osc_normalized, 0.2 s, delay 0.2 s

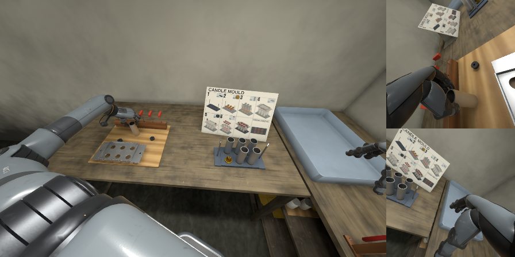R 515 -328 297, 0 -1 -100, 99 15 -1, 96, tips 17 -13 122, 29 106 123, 6 107 125, -18 107 121. L 474 639 110, 17 23 -96, -80 60 0, 33, tips 17 -21 124, 26 -70 125, 6 -70 124, -13 -40 66. Base. Head 27 45. Camera 123 37 646, 63 32 -70, 46 -89 0

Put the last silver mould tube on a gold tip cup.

[0.000, 0.000, 0.000, 0.000, 0.000, 0.000, -1.00, 0.000, 0.000, 0.000, 0.000, 0.000, 0.000, 0.000, 0.000, 0.000, 0.000, 0.000, 0.000, -0.006, -0.043, 0.092, 0.000, 0.000, 0.000, 0.65, 0.000, 0.000, 0.000, 0.000, 0.006, 0.000, 0.000, 0.000, 0.000, 0.000, 0.000, -0.008, 0.000, 0.000, 0.000, 0.000, 0.000]
